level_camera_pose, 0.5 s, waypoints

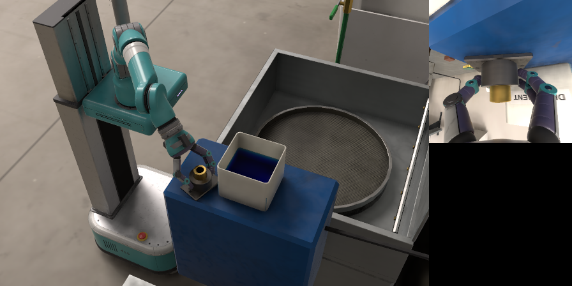R -70 960 791, 49 70 -51, 73 0 69, 53, tips 0 -36 122, 10 32 123, -10 32 123. Camera 2112, -3 73 69, 100 4 0
R483740448549570449573500569053t500500500i500500500m500500500

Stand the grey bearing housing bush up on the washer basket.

R483735449549570449573500569036t500530492i500474494m500475494
